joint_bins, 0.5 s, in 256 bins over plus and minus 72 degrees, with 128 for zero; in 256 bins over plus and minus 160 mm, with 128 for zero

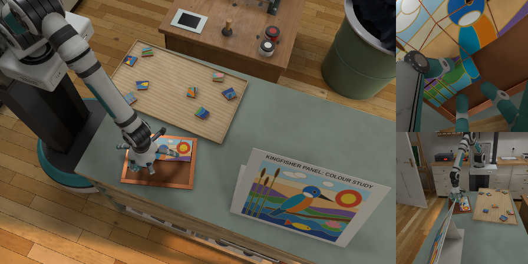R joints 21 40 101 0 39 56, 567 -197 32, 0 0 -100, 22 -98 0, 47, tips 0 -29 147, 112 -36 129, 20 28 147, -19 26 147, -112 -36 129. Torso joints 683. Base. Camera 842 -515 1113, -11 42 -90, 94 34 4

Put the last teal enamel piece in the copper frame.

123 122 131 128 132 122 77 128 128 128 128 128 128 128 128 128 128 128 128 128 128 128 128 128 128 128
